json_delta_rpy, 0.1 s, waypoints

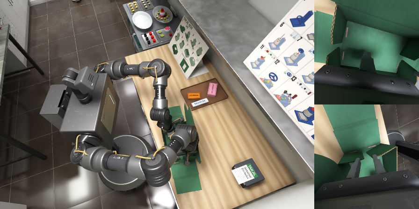R 530 -190 88, -15 -3 -99, -98 -16 16, 36. L 492 -53 53, 27 -2 -96, 18 -98 7, 0. Base. Camera 489 -530 1183, -9 53 -84, 100 2 -9

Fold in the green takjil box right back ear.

{"right": {"position": {"x": -2.3, "y": 1.2, "z": -15.8}, "rotation": {"roll": 0.2, "pitch": 1.5, "yaw": 0.6}, "grip": 0.35}, "left": {"position": {"x": -16.3, "y": 35.4, "z": 56.7}, "rotation": {"roll": 0.1, "pitch": 0.3, "yaw": 0.0}}}
